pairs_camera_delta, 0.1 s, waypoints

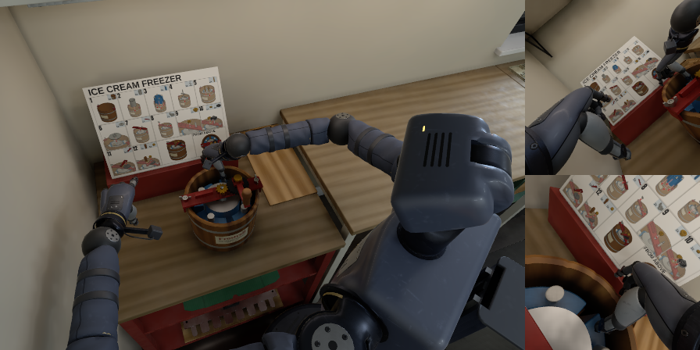R -169 -16 1166, -8 63 77, -70 -59 41, 66, tips 15 -7 124, 15 104 124, 6 44 74, -10 40 66, -21 39 60. L -338 68 900, -10 15 98, 5 99 -14, 69, tips 15 10 123, 15 -104 124, 6 -44 74, -9 -40 66, -21 -39 60. Base. Camera 1063, 6 -62 -78

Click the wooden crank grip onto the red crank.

R: position x=+2 y=+3 z=+3 rotation rx=+0.9 ry=-0.5 rz=-0.2 grip=-1 thumb thumb_x=+0 thumb_y=+0 thumb_z=+0 index index_x=+0 index_y=-1 index_z=+0 middle middle_x=+0 middle_y=+0 middle_z=+0 ring ring_x=+0 ring_y=+0 ring_z=-1 little little_x=+0 little_y=+0 little_z=+0 | L: position x=+0 y=+0 z=+0 grip=-1 thumb thumb_x=+0 thumb_y=+0 thumb_z=+0 index index_x=+0 index_y=+1 index_z=+1 middle middle_x=+0 middle_y=+0 middle_z=+1 ring ring_x=+0 ring_y=+0 ring_z=+0 little little_x=+0 little_y=+0 little_z=+0 | base forward=+0 left=+0 turn_left=+0.0
